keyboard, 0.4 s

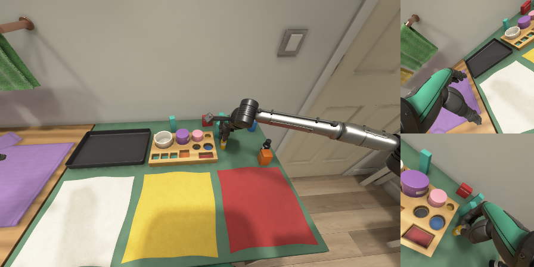R 105 434 428, 0 100 0, -9 0 100, 7, tips 16 35 125, 24 55 125, 6 58 126, -9 40 58, -21 40 53. L -453 273 142, -1 100 -1, 9 -1 -100, 96, tips 15 12 123, 21 -106 124, 4 -106 125, -13 -107 122, -28 -104 102. Base. Head -5 36. Camera 1282, 1 70 72, 100 -1 0

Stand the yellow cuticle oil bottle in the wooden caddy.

R> r22 x7 ring -1 1 -1
